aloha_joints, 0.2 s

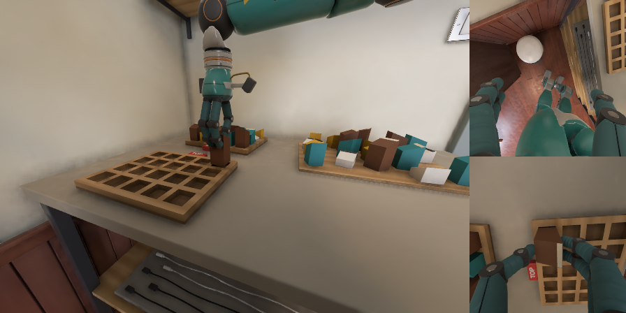R joints 113 63 -86 96 -81 81 105, 534 -171 888, 0 1 -100, -67 74 0, 33, tips 0 -25 146, 12 25 147, -12 25 147. L joints 125 91 -58 135 -51 101 12, 300 220 1073, 1 0 -100, 38 -93 0, 126, tips 0 75 145, 12 -74 147, -12 -74 147. Torso joints 407. Base. Head -26 20. Camera 183 -41 976, 85 -41 -34, -44 -90 0
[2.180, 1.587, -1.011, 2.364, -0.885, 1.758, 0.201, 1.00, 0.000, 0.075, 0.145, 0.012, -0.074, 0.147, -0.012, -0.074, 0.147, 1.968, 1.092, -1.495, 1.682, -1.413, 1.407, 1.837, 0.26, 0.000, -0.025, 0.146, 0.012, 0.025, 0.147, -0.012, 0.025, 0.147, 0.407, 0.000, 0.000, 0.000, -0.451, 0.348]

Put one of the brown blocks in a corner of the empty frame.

[2.180, 1.587, -1.011, 2.364, -0.885, 1.758, 0.201, 1.00, 0.000, 0.075, 0.145, 0.012, -0.074, 0.147, -0.012, -0.074, 0.147, 1.959, 1.089, -1.497, 1.682, -1.420, 1.399, 1.838, 0.15, 0.000, -0.015, 0.143, 0.012, 0.016, 0.145, -0.012, 0.018, 0.145, 0.407, 0.000, 0.000, 0.000, -0.451, 0.348]
